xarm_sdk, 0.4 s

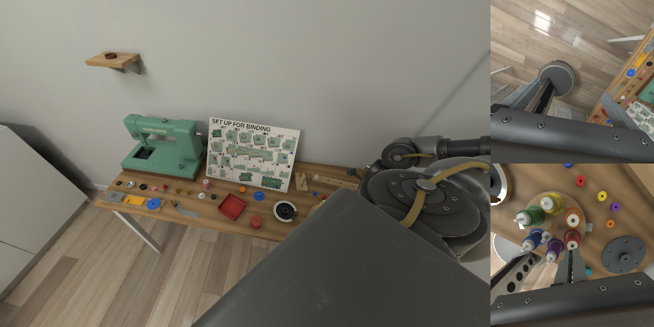R 123 -579 124, 0 0 -100, -8 -100 0, 4. L 379 280 482, 0 0 -100, 78 -62 0, 110. Base. Camera 112 -50 746, 53 -43 -73, -63 -78 0
right.set_servo_cartesian([122.8, -578.7, 123.6, 180.0, 0.0, -4.8])
right.set_gripper_position(31)
left.set_servo_cartesian([379.4, 280.0, 481.6, 179.9, 0.0, 51.7])
left.set_gripper_position(850)
base.move(0.0, 0.0, 0.0)

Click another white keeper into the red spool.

right.set_servo_cartesian([123.0, -579.4, 106.7, 180.0, 0.0, -4.8])
right.set_gripper_position(0)
left.set_servo_cartesian([379.7, 279.8, 481.5, 179.9, 0.0, 51.7])
base.move(0.1, 0.0, 0.0)
